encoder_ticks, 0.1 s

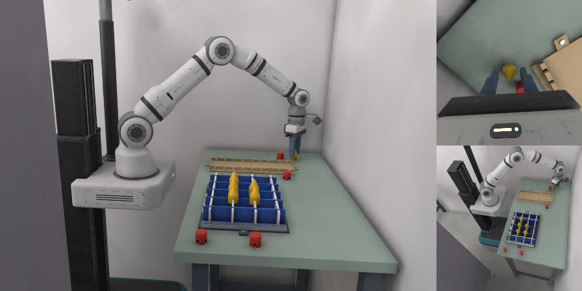R joints -20 42 81 0 56 50, 650 216 33, 1 0 -100, -49 -87 0, 44. Torso joints 437. Camera 423 -1237 458, -6 96 -27, 100 6 2
1819,2528,2972,2047,2688,2614,44,437

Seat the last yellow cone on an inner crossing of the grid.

1819,2532,2974,2047,2681,2615,44,437
